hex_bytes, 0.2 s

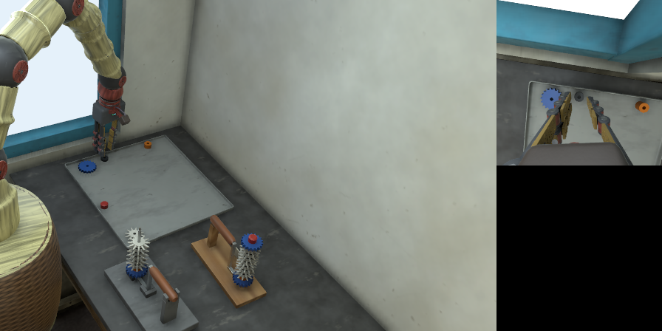R -263 1235 1564, -6 100 4, 66 1 75, 34. Base. Camera 1295, 11 62 78, 99 -17 0

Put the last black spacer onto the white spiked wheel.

8028018978157FB71DBEE800800800
